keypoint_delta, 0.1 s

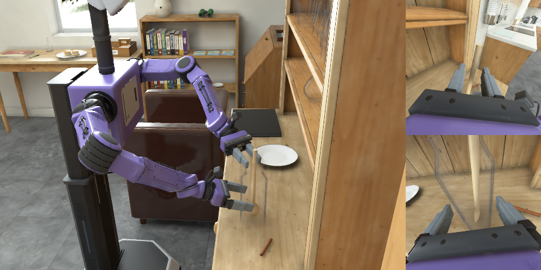R 120 768 1062, 94 34 11, 12 0 -99, 94. L 134 620 1056, 45 22 -87, -89 5 -45, 36. Camera 863, -2 44 90, 100 3 0

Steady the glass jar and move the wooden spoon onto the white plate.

R522508502501501500500500500 L507504486500500499500500500
